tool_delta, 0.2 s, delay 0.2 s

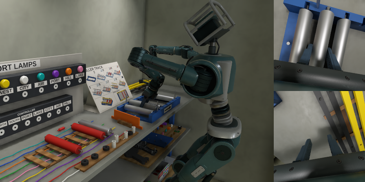R 143 394 1980, 0 100 0, -68 0 73, 44. L 60 487 1438, -38 90 22, 51 1 86, 37. Base. Camera 1365, 1 27 96, 100 -4 0

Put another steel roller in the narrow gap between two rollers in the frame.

R500500500 L496500509500500500487
